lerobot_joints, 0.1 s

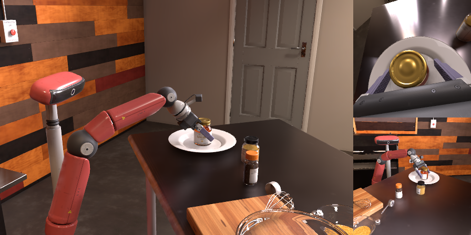R joints -65 12 -9 64 -9 61 -164, 406 485 940, 52 48 -71, 68 -74 0, 109. Torso joints 182. Camera 849 -746 1422, -40 87 -31, 91 42 0
{"j1.pos": -65.2, "j2.pos": 12.0, "j3.pos": -9.0, "j4.pos": 64.2, "j5.pos": -9.5, "j6.pos": 60.5, "j7.pos": -163.8, "grip.pos": 100, "t1.pos": 182.2}

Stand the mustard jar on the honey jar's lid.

{"j1.pos": -65.4, "j2.pos": 11.5, "j3.pos": -8.9, "j4.pos": 64.3, "j5.pos": -9.7, "j6.pos": 61.0, "j7.pos": -163.7, "grip.pos": 100, "t1.pos": 182.2}
